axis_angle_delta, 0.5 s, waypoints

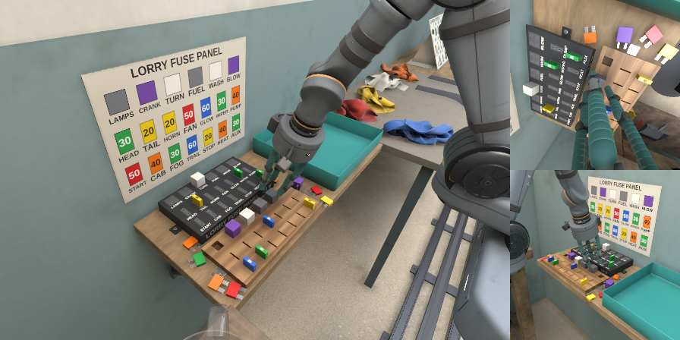R 578 58 73, 31 1 -95, -46 -88 -16, 41. Base. Camera 265 519 542, 50 -62 -61, -76 -65 3

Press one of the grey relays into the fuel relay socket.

position: -0.1 0.1 -3.0; rotation: -0.12 0.99 0.06 0.1; gripper: 2.5
base: 0.0 0.0 0.0
